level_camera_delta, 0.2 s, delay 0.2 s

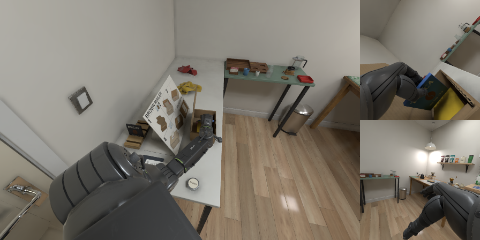R 488 431 -116, -1 72 69, 87 -34 37, 81, tips 13 -10 103, 18 89 104, 3 90 105, -11 90 102, -24 88 86. L 159 593 632, 2 70 71, -22 70 -68, 3, tips 13 -29 105, 18 -46 105, 3 -44 105, -10 -42 102, -23 -43 91. Base. Head 52 43. Camera 696, 0 68 73, 100 0 0

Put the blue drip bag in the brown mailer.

R500500500t500500500i500500500m500500500r500500500l500500500 L500517495476500500505t500503500i500497500m500497500r500497500l500496500 B500500500 E500500
